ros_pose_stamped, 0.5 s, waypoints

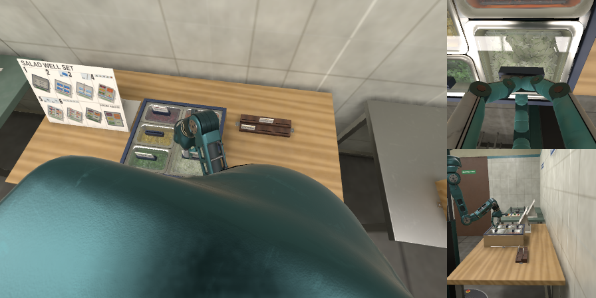R 273 279 174, -13 1 -99, -16 -99 1, 2, tips 0 -8 151, 6 4 152, -10 6 153. Base. Camera 82 29 846, 35 20 -91, 49 -87 0
pose: {position: {x: 0.2729, y: 0.2785, z: 0.1744}, orientation: {x: 0.995, y: -0.078, z: -0.067, w: 0.001}}
gripper: {position: 0.0016}
thumb: {thumb_x: 0.0000, thumb_y: -0.0079, thumb_z: 0.1510}
index: {index_x: 0.0064, index_y: 0.0037, index_z: 0.1517}
middle: {middle_x: -0.0104, middle_y: 0.0060, middle_z: 0.1532}
base: {forward: 0.0000, left: 0.0000, turn_left: 0.000}

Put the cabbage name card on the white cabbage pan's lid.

pose: {position: {x: 0.2723, y: 0.2809, z: 0.1671}, orientation: {x: 0.995, y: -0.080, z: -0.057, w: 0.020}}
gripper: {position: 0.0000}
thumb: {thumb_x: 0.0000, thumb_y: -0.0024, thumb_z: 0.1480}
index: {index_x: -0.0035, index_y: -0.0017, index_z: 0.1457}
middle: {middle_x: 0.0033, middle_y: -0.0018, middle_z: 0.1454}
